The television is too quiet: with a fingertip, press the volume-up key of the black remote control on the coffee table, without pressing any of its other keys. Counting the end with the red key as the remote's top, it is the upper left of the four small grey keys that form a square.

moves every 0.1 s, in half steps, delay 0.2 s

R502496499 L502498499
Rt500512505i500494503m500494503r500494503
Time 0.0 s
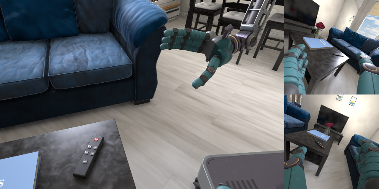C539 R542587418411507456457461581202t500381732i537616735m500616735r463616735e653478485 L526595260413507548542462582202t500620732i537383734m500383734r463383734e643498168

Rt500550516i500470511m500470511r500470511
Rt500602513i500436516m500436516r500436516
Rt500641489i500418511m500418511r500418511
Rt500638461i500429503m500429503r500429503
Rt500592460i500460499m500460499r500460499
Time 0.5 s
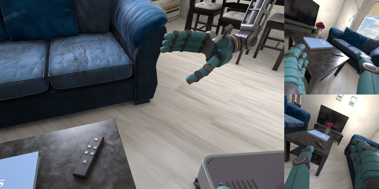C539 R542587418411507456456461581098t500447749i537573749m500573749r463573749e653478485 L526595260413507548542462582202t500620732i537383734m500383734r463383734e643498168

Rt500538479i500491500m500495500r500491500
Rt500517489i500500499m500480497r500500499
Rt500509492i500485486m500461484r500485486
Rt500485500i500488459m500460458r500488459
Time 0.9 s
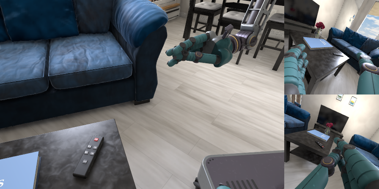C539 R542587418411507456457461581000t500532729i537523750m500552752r463523750e653478485 L526595260413507548542462582202t500620732i537383734m500383734r463383734e643498168

Rt500470501i500494434m500470431r500494434
Rt500466502i500512442m500469434r500512442
Rt500467510m500471445
Rt500485503m500486471
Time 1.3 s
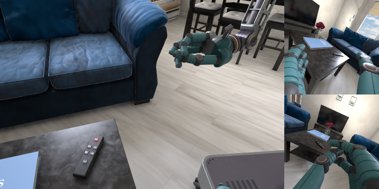C539 R542587418411507456457461581000t500529717i537505694m500549723r463505694e653478485 L526595260413507548542462582202t500620732i537383734m500383734r463383734e643498168

Rt500494501i500504497m500501492r500504497
Rt500498500m500500497
R492498495501498497500t500497503
R480500486502498492500t500498503m500498499
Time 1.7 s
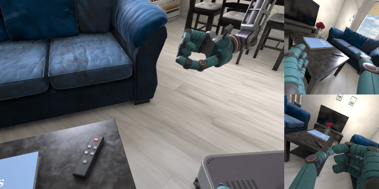C539 R542587418411507456457461581000t500501728i537517674m500521676r463517674e653478485 L526595260413507548542462582202t500620732i537383734m500383734r463383734e643498168

R459502475505496485500m500498499
R444506466508494479500t500500501
R430510458511492472500m500499499
R425514454511492468500t500501500
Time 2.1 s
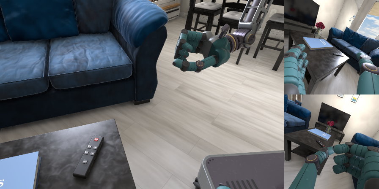C539 R535588414412515454452463580000t500498731i537517673m500519674r463517673e646474486 L526595260413507548542462582202t500620732i537383734m500383734r463383734e643498168

R420518453512492465500
R419522451512490465500t500501501m500499499
R417524452513490467500t500501501
R417528452513492467500
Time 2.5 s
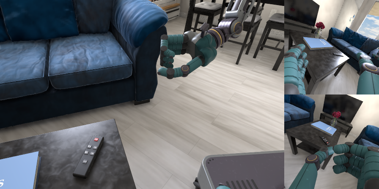C539 R519594404421537451440470574000t500499731i537517673m500519674r463517673e629467487 L526595260413507548542462582202t500620732i537383734m500383734r463383734e643498168

R420530453514492468500
R421532454512492469500
R423534458511494472500e358470458
R427534460511496475500e345460444
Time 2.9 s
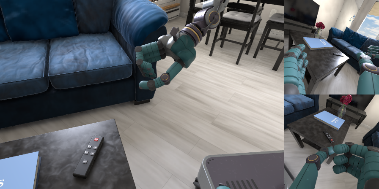C539 R502602393436557450429480567000t500500732i537517673m500518673r463517673e607465483 L526595260413507548542462582202t500620732i537383734m500383734r463383734e643498168

R430534461512496477500
R426538458512494477500
R424544455510494478500
R425548454510496478500 L501496502
